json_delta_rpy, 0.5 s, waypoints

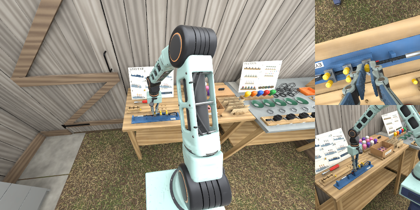R 516 88 104, 1 0 -100, 1 100 0, 11. Base. Camera -1 126 725, 68 -8 -73, -12 -99 0

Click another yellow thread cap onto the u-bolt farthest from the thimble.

{"arm": {"position": {"x": -0.2, "y": -0.2, "z": -8.9}, "rotation": {"roll": 0.1, "pitch": 0.5, "yaw": 0.0}, "grip": 0.00}}
